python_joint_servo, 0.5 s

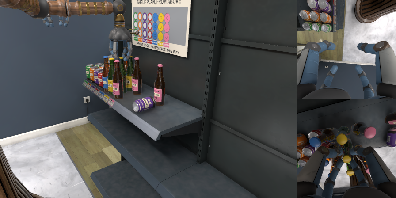R joints -70 80 88 86 -80 -91 130, 686 92 222, 0 0 -100, -83 -56 0, 36, tips 0 -28 179, 28 0 179, 0 28 179, -28 0 179. L joints 100 106 -83 127 107 -86 78, 439 522 403, 0 0 -100, -63 -78 0, 100, tips 0 60 179, 59 0 179, 0 -60 179, -59 0 179. Torso joints 602. Base. Camera 62 -1096 502, 53 76 -38, 82 -57 1
right.servo_j([-1.216, 1.400, 1.535, 1.494, -1.393, -1.589, 2.275])
right.gripper.move(0.036)
right.move_thumb(0.000, -0.028, 0.179)
right.move_index(0.028, 0.000, 0.179)
right.move_middle(0.000, 0.028, 0.179)
right.move_ring(-0.028, 0.000, 0.179)
left.servo_j([1.738, 1.843, -1.450, 2.208, 1.859, -1.501, 1.369])
left.gripper.move(0.100)
left.move_thumb(0.000, 0.060, 0.179)
left.move_index(0.059, 0.000, 0.179)
left.move_middle(0.000, -0.060, 0.179)
left.move_ring(-0.059, 0.000, 0.179)
torso.move(0.602)
base.move(0.000, 0.000, 0.000)

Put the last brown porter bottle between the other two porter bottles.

right.servo_j([-1.169, 1.476, 1.473, 1.529, -1.466, -1.668, 2.210])
right.gripper.move(0.040)
right.move_thumb(0.000, -0.030, 0.179)
right.move_index(0.030, 0.000, 0.179)
right.move_middle(0.000, 0.030, 0.179)
right.move_ring(-0.030, 0.000, 0.179)
left.servo_j([1.736, 1.846, -1.447, 2.206, 1.863, -1.503, 1.370])
left.gripper.move(0.107)
left.move_thumb(0.000, 0.064, 0.179)
left.move_index(0.064, 0.000, 0.179)
left.move_middle(0.000, -0.064, 0.179)
left.move_ring(-0.064, 0.000, 0.179)
torso.move(0.600)
